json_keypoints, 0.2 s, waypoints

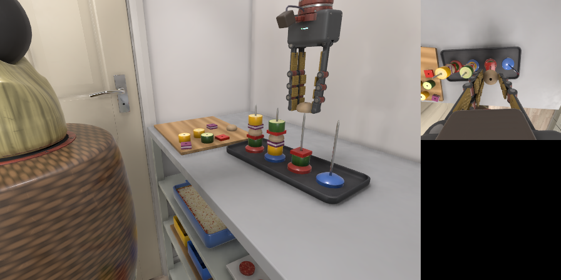R 516 -305 173, 1 0 -100, -25 -97 0, 38. Camera -20 -510 279, 69 65 -33, 68 -74 -3
{"arm": {"points": [514.8, -304.2, 293.2, 522.9, -276.5, 173.2, 508.3, -332.6, 173.2]}}

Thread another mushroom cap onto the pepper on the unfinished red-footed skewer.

{"arm": {"points": [515.3, -303.8, 280.9, 523.4, -276.3, 160.8, 509.0, -332.0, 160.9]}}
